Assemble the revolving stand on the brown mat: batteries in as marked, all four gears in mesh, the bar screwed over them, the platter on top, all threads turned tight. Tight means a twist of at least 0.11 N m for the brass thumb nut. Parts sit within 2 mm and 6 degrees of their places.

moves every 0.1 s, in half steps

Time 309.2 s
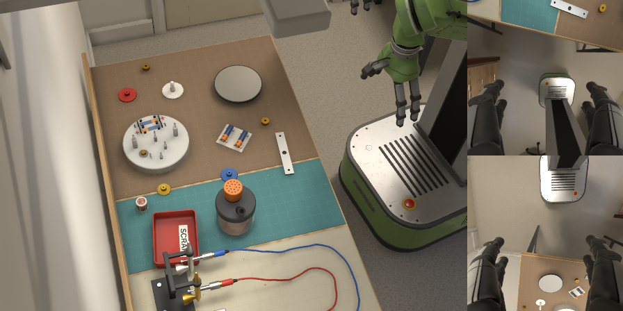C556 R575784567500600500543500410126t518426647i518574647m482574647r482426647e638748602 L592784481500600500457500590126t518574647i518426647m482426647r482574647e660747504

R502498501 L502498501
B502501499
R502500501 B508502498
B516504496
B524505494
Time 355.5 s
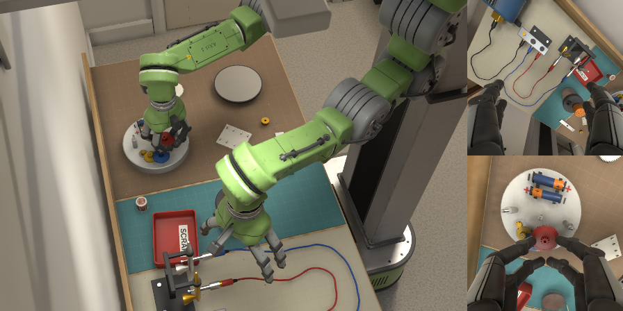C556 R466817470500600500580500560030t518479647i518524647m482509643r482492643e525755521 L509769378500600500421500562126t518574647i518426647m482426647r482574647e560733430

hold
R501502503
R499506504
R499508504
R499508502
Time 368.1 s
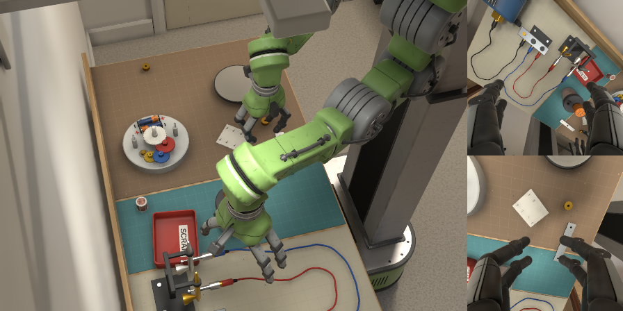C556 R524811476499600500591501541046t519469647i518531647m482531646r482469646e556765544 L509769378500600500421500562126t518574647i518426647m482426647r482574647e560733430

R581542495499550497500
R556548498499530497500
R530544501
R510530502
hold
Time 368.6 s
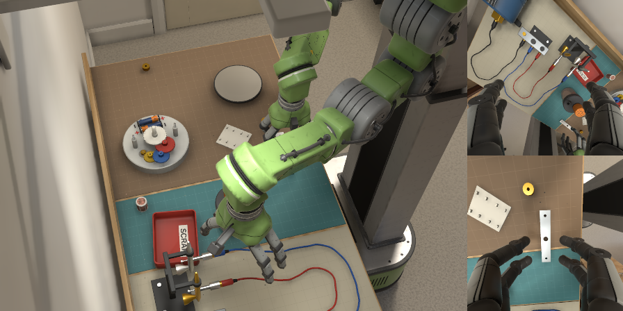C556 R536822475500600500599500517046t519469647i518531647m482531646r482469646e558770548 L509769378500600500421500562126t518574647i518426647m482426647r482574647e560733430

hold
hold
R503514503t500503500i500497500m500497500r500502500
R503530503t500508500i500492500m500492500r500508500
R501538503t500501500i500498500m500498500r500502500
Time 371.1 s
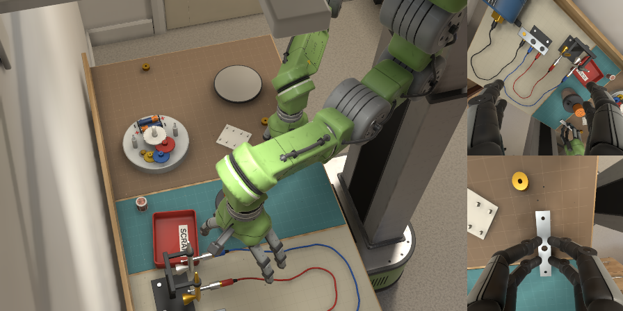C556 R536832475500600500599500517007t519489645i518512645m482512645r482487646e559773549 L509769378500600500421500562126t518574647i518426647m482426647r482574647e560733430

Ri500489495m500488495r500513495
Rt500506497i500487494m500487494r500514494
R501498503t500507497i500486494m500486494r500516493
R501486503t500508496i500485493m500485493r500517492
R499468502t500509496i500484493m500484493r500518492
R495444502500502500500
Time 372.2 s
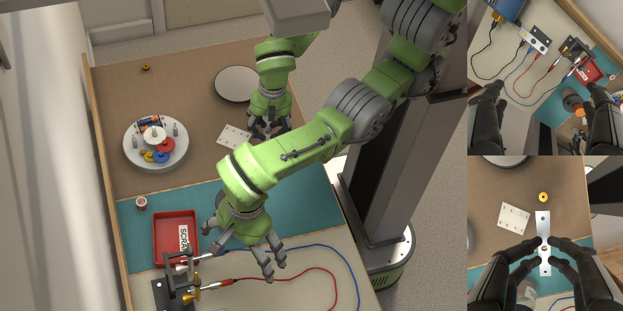C556 R523811476500600500600500494007t519489645i518511645m482512645r482486646e556767543 L509769378500600500421500562126t518574647i518426647m482426647r482574647e560733430

R397476505500558500500
R396484507502560501500
R396492507501560503500
R396496507501558503500
R396498507499558502500
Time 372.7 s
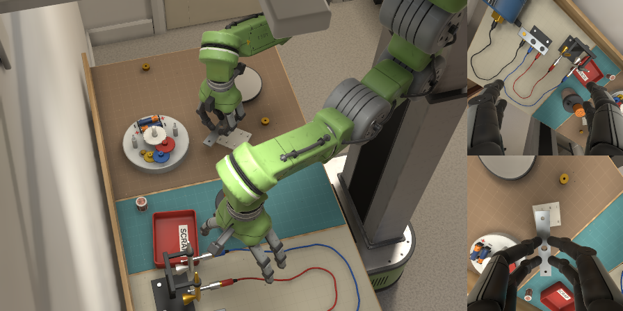C556 R494808477500600500582500442007t519488645i518511645m482512645r482487646e544765533 L509769378500600500421500562126t518574647i518426647m482426647r482574647e560733430

R396498507499560502500
R396498507499560502500
R396496507499556502500
R401496506499546502500
R412498506499534502500
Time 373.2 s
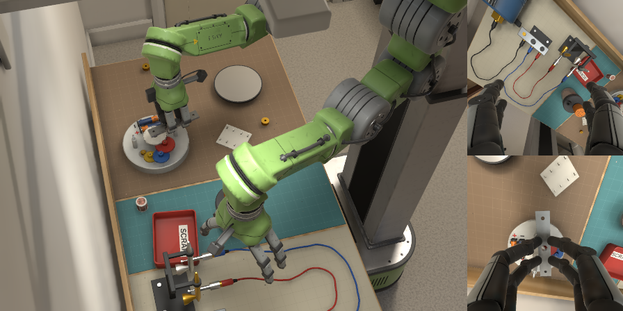C556 R466808479501600500542500409007t519489645i518511645m482512646r482486646e526761525 L509769378500600500421500562126t518574647i518426647m482426647r482574647e560733430

R438504504499518502500
R464510503499506504500
R484506502
R497500501499500502500
hold
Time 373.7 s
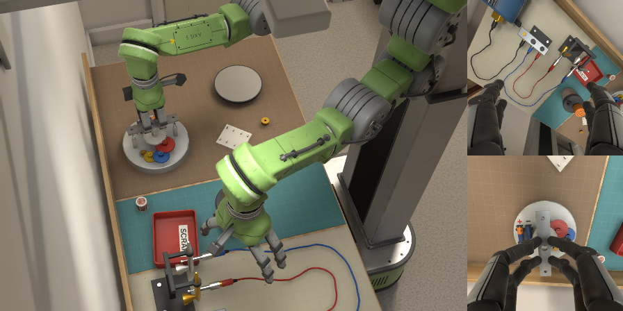C556 R456809479500600500534500406007t519489645i518511645m482512646r482486646e519759523 L509769378500600500421500562126t518574647i518426647m482426647r482574647e560733430

hold
hold
R504504501
R504508501
R504508501
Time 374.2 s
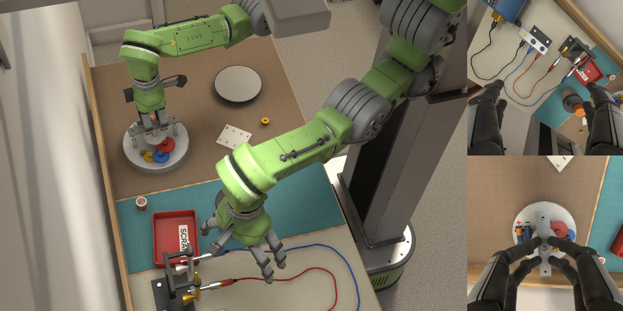C556 R456811479500600500535500406007t519489645i518511645m482512646r482486646e519760523 L509769378500600500421500562126t518574647i518426647m482426647r482574647e560733430

R501508503
R501510503
R501510503
R501508503
R501508503
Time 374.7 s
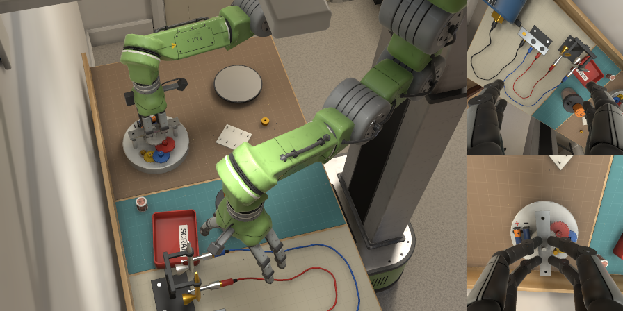C556 R456813479500600500535500406007t519489645i518511645m482512646r482486646e520760523 L509769378500600500421500562126t518574647i518426647m482426647r482574647e560733430

R501508503
R502510501
R502510501
R501508503
R501508503
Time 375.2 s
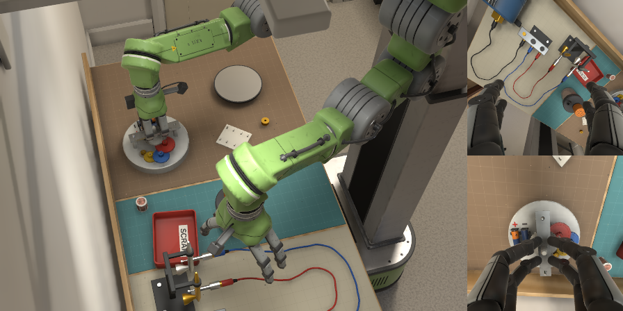C556 R456816479500600500535500406007t519489645i518511645m482512646r482486646e520761523 L509769378500600500421500562126t518574647i518426647m482426647r482574647e560733430

R501508503
hold
R503502503
R503502503500500500500
hold
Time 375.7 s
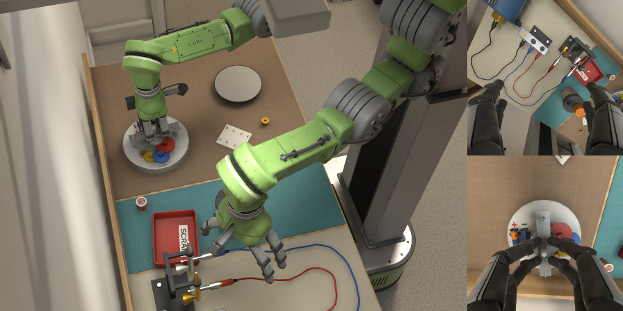C556 R456817479499600500534500406007t519489645i518511645m482512646r482486646e520761523 L509769378500600500421500562126t518574647i518426647m482426647r482574647e560733430

hold
Rt500505498i500489495m500489495r500513495
Rt500499500i500499499m500498499r500504499
Rt500494502i500505501m500505501r500497501
Ri500507501m500506501r500496501
Rm500507502r500495501
R501500503t500497501m500504501r500495501
R501486503t500498500i500501500m500501500
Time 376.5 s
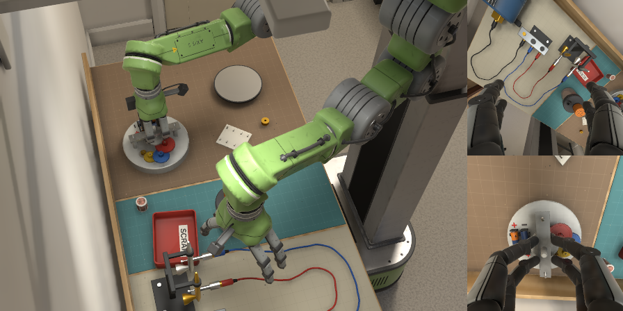C556 R456818479500600500534500406019t519483647i518518646m482518647r482483647e520761523 L509769378500600500421500562126t518574647i518426647m482426647r482574647e560733430

R506470502r500499500
R523460507500498500500
R547460512500490500500t500501500r500501500
R574474518499468502500
R596490524499444502500
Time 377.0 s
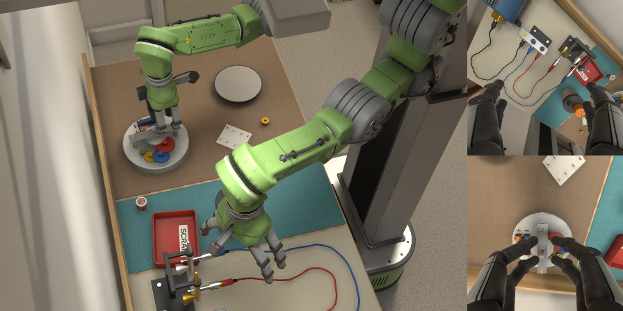C556 R466809481498600499545500410020t519482647i518518646m482518646r482482647e527763527 L509769378500600501421500562126t518574647i518426647m482426647r482574647e560733430

R605500528499428502500
R605500528499422502500
R608502527497418501500
R606502526497418501500
R606504526498418499500
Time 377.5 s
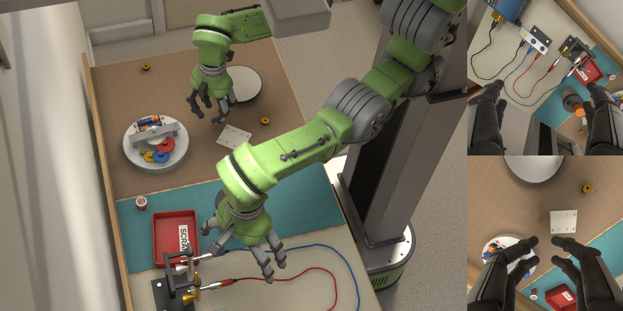C556 R494809487497600495592501461019t519483647i518518646m482518647r482482647e549768541 L509769378500600501421500562126t518574647i518426647m482426647r482574647e560733430

R606508526498418499500
R606514526496416499500
R601520527496420499500e554492566
R591536525497434497500e543496560
R574548520499452497500e532500551
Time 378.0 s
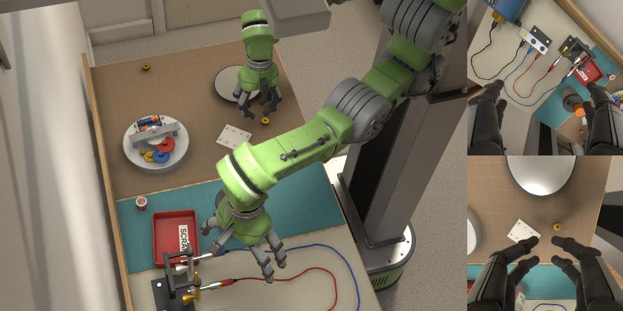C556 R519812493501600492596501527019t519483647i518518646m482518647r482482647e565768558 L509769378500600500421500562126t518574647i518426647m482426647r482574647e560733430

R543546510499474497500
R516536504
R504522501
hold
hold
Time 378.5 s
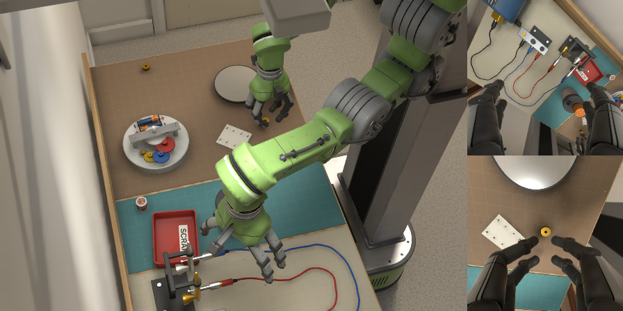C556 R526822494504600492590500543019t519483647i518518646m482518647r482482647e567769563 L509769378500600500421500562126t518574647i518426647m482426647r482574647e560733430

hold
R503512503t500494500i500505500m500505500r500495500
R503528503i500506500m500506500r500494500
R501536503
R501536503
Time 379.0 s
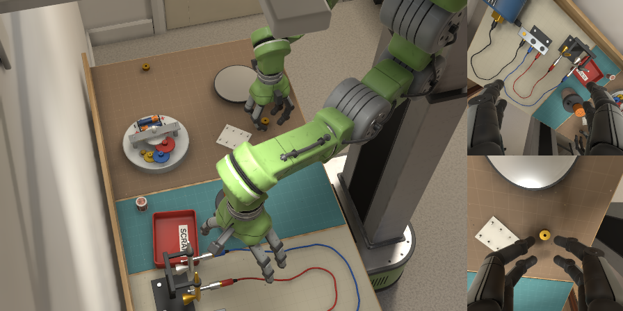C556 R527827495504600492590500543030t519477647i518523646m482522647r482477647e568770563 L509769378500600500421500562126t518574647i518426647m482426647r482574647e560733430

R501528503
R503520503
hold
hold
hold
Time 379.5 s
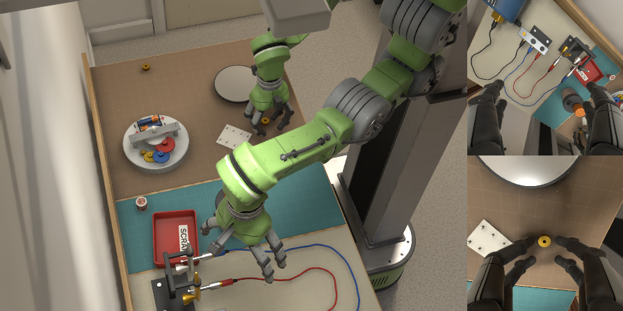C556 R527832495504600492590500543031t519477647i518524646m482523647r482476647e568771563 L509769378500600500421500562126t518574647i518426647m482426647r482574647e560733430

R500500500t500505500i500496500m500495500r500506500
hold
Rt500505500i500496500m500495500
Rt500505500i500496500m500495500r500506500
Rt500505500i500496500m500495500r500506500
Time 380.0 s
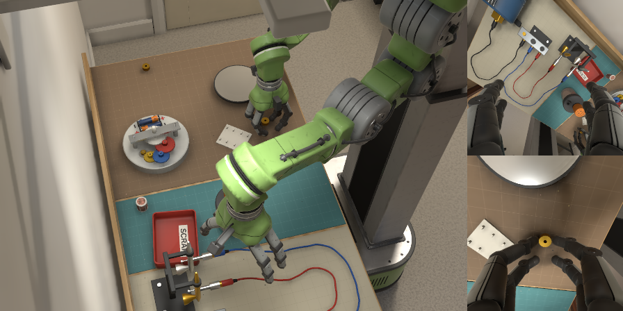C556 R527832495504600492590500543019t519484647i518519646m482517647r482483647e568771563 L509769378500600500421500562126t518574647i518426647m482426647r482574647e560733430

Rt500505500i500496500m500495500r500506500
Rt500501500i500501500m500495500r500506500
Ri500501500m500495500r500506500
Rm500495500r500506500
Rm500495500r500506500
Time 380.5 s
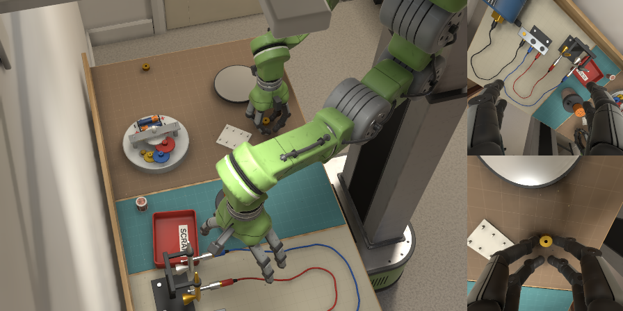C556 R527832495504600492590500543019t519485647i518519647m482510647r482492647e568771563 L509769378500600500421500562126t518574647i518426647m482426647r482574647e560733430

Rm500495500
Rm500495500
Rt500505498i500495498m500496498r500506497
Rt500510496i500488495m500489494r500512493
Rt500514495i500481493m500483491r500519490
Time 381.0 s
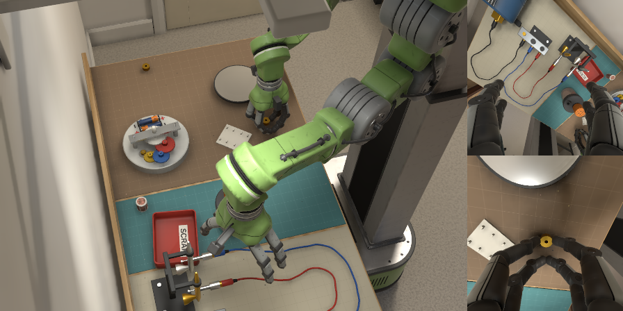C556 R527832495504600492590500543016t519486646i518518646m482507646r482495647e568771563 L509769378500600500421500562126t518574647i518426647m482426647r482574647e560733430

Rt500512495m500483491r500518490
Rt500512495
hold
hold
R501486503
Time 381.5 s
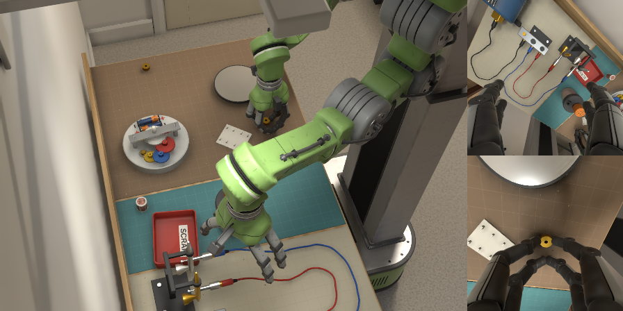C556 R527832495504600492590500543014t519487646i518517646m482507646r482496646e568771563 L509769378500600500421500562126t518574647i518426647m482426647r482574647e560733430

R501470503
R497450501
R490432498500494500500
R472426495500468500500
R453428494500442500500
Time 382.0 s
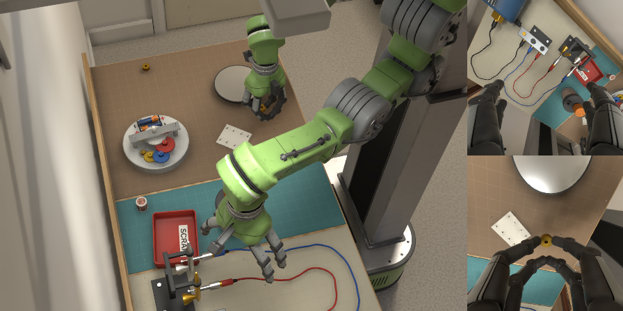C556 R522816494504600492583501556014t519487646i518517646m482507646r482496646e567768560 L509769378500600500421500562126t518574647i518426647m482426647r482574647e560733430

R435442490500422500500
R425460488502414501500
R417474487502410501500
R415484486500408500500
R417492487499410502500
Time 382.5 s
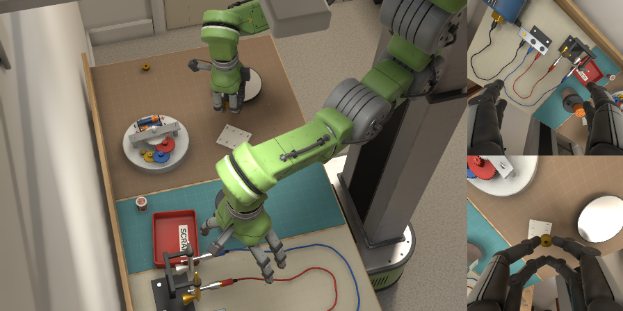C556 R501808491510600499516500599014t519487646i518517646m482507646r482496646e553759544 L509769378500600500421500562126t518574647i518426647m482426647r482574647e560733430

R414496488499410504500
R414498488499410502500
R415498486499412502500
R417500487499428504500
R425506490499448504500
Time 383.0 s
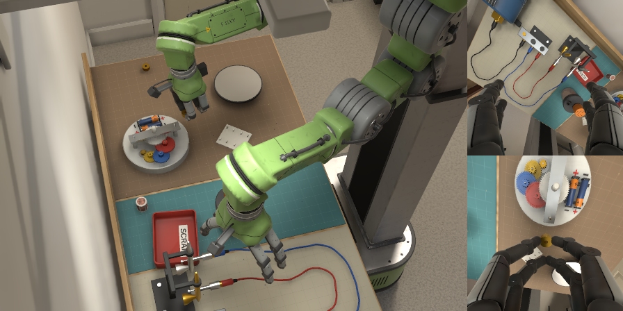C556 R478808487508600505445500584014t519487646i518517646m482507646r482496646e535751532 L509769378500600500421500562126t518574647i518426647m482426647r482574647e560733430

R451516494499472502500
R477522498
R494516500
hold
hold
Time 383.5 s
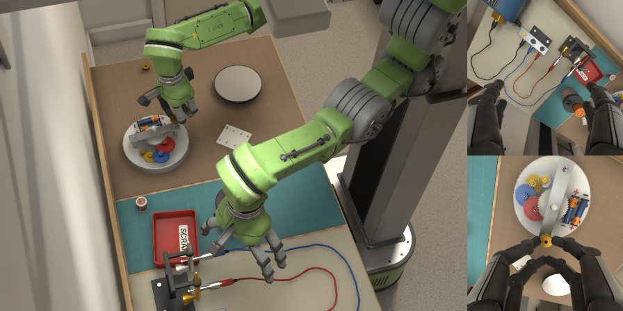C556 R472811487507600506439500579014t519487646i518517646m482507646r482496646e530751529 L509769378500600500421500562126t518574647i518426647m482426647r482574647e560733430

hold
R502500501
R502504501
R502506501
R502508501
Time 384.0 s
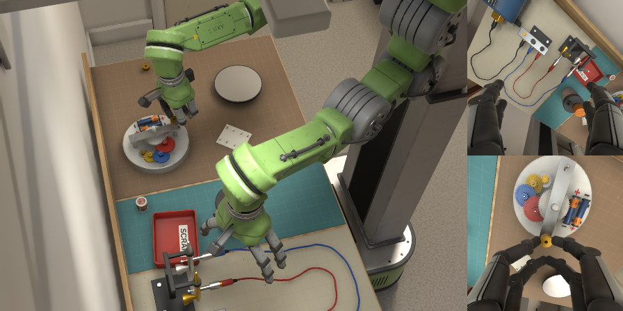C556 R472813486507600506439500579014t519487646i518517646m482507646r482496646e530752529 L509769378500600500421500562126t518574647i518426647m482426647r482574647e560733430

R501508503
R501508503
R501508503
R501508503
R501506503
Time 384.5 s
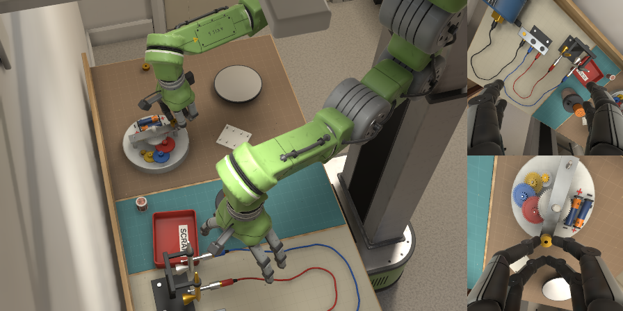C556 R472815486507600506439500579014t519487646i518517646m482507646r482496646e530753529 L509769378500600500421500562126t518574647i518426647m482426647r482574647e560733430

R501504503
hold
hold
hold
R504500495498546499500
R506500490498594499500
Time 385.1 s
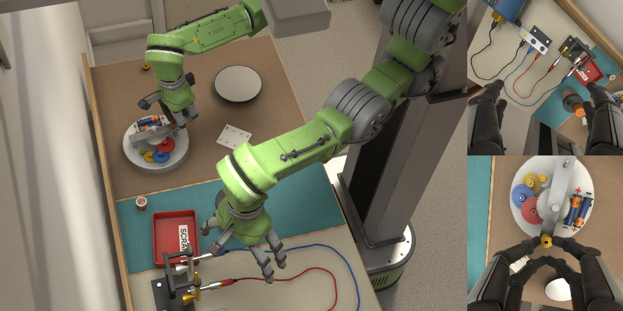C556 R472815486507600504449500586014t518488646i518517646m482507646r482496646e530753529 L509769378500600500421500562126t518574647i518426647m482426647r482574647e560733430

R503500486500612500500
R501500487500612500500
R498500489500612500500
R494502489500612500500
R490502492498612499500
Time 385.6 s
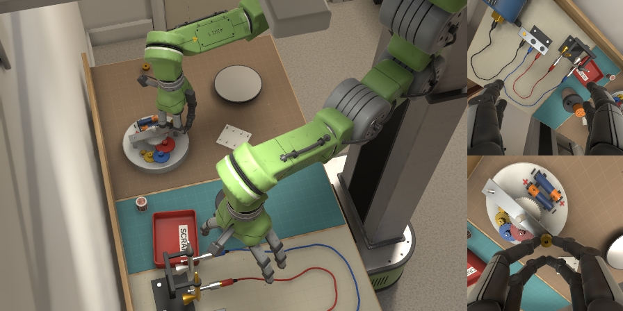C556 R472815482507600496550500587014t518488646i518517646m482507646r482496646e530759529 L509769378500600500421500562126t518574647i518426647m482426647r482574647e560733430

R490500494498612499500
R489500496500614500500
R487502499500614500500
R488502504498612499500
R487500506498612499500
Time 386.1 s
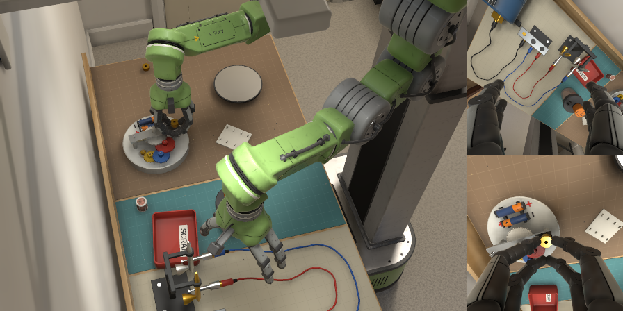C556 R468815480500600491600500500014t518488646i518517646m482507646r482496646e531763530 L509769378500600500421500562126t518574647i518426647m482426647r482574647e560733430

R488502508500612500500
R489502511500614500500
R492502514500614500500
R496502516500612500500
R498502516498612499500
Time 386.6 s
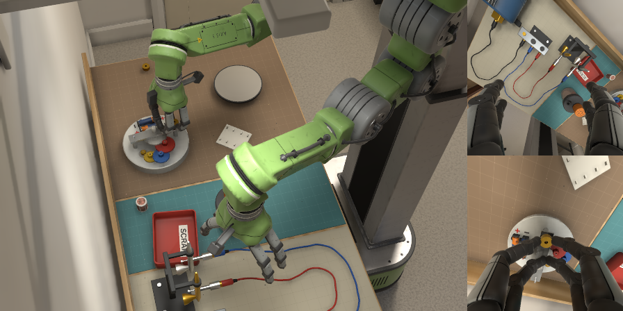C556 R465815483492600496549500413014t518488646i518517646m482507646r482496646e532766530 L509769378500600500421500562126t518574647i518426647m482426647r482574647e560733430

R500502517498612499500
R504500517500612500500
R509502516501614498500
R509502514501614498500
R512500513500612500500
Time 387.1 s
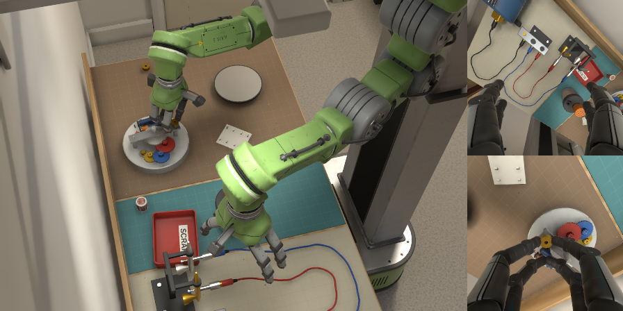C556 R465816486492600503458500409014t518488646i518517646m482507646r482496646e531767530 L509769378500600500421500562126t518574647i518426647m482426647r482574647e560733430

R515502510500612500500
R516502508500612500500
R517500505500612500500
R516502502500604500500
R511502500500566500500
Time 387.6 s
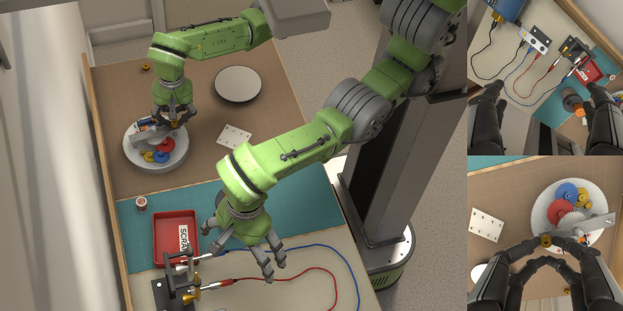C556 R469816488499600508400499500014t518488646i518517646m482507646r482496646e530768529 L509769378500600500421500562126t518574647i518426647m482426647r482574647e560733430

R506500502500524500500
hold
Ri499483493
Rt500494500i500504500
Rt500496499
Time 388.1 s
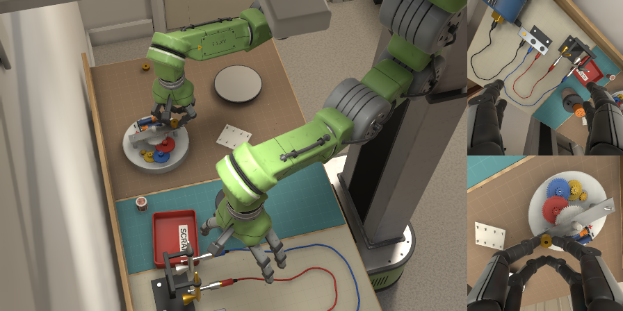C556 R470816488500600509401499511017t518486646i518518646m482507646r482496646e530768529 L509769378500600500421500562126t518574647i518426647m482426647r482574647e560733430

Rt500496498i500503499
R502500501t500494499i500504499
Rt500493501i500503500
Ri500502501
hold
Ri500500501
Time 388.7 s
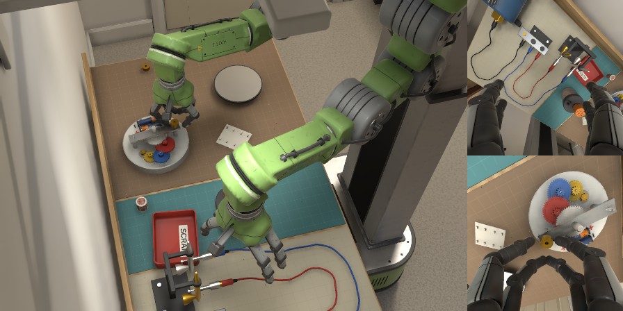C556 R470816488500600509401499510030t518477646i518523646m482507646r482496646e530768529 L509769378500600500421500562126t518574647i518426647m482426647r482574647e560733430

hold
hold
R495498502499454497500
R487498501499406497500
R486498499500388500500
R489498496499388502500
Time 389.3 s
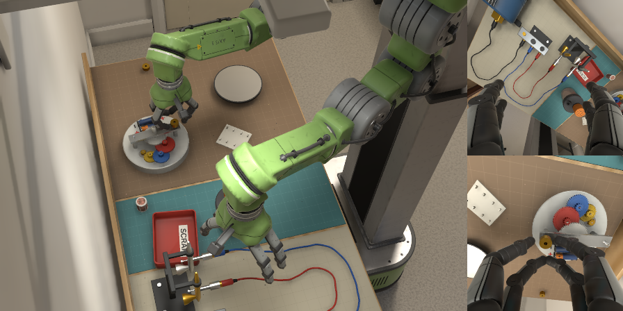C556 R467816488496600507415500447030t518477646i518523646m482507646r482496646e530768529 L509769378500600500421500562126t518574647i518426647m482426647r482574647e560733430

R490498492499386502500
R491498490500386500500
R494498489500386500500
R496498488499388502500
R501498486499388502500
